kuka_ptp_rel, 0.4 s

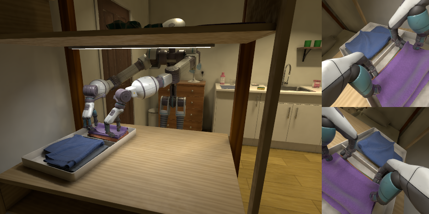R joints 58 40 -41 67 52 -73 14, 807 -400 907, -27 5 -96, 96 0 -27, 31, tips 21 32 153, 30 83 155, 6 84 154. L joints 83 -10 -90 28 79 -56 15, 840 -217 900, -28 4 -96, -86 44 27, 31, tips 22 -33 153, 30 -84 154, 6 -84 155. Torso joints 559. Base. Camera 1846 365 1383, -93 -25 -27, -25 97 0

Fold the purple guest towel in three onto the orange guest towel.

R: PTP_REL {A1 -1.00, A2 1.64, A3 1.01, A4 3.82, A5 -1.67, A6 2.71, A7 1.25}
R: GRIP(30.8)
L: PTP_REL {A1 1.85, A2 5.27, A3 -2.04, A4 11.75, A5 -5.14, A6 2.14, A7 9.29}
L: GRIP(31.2)
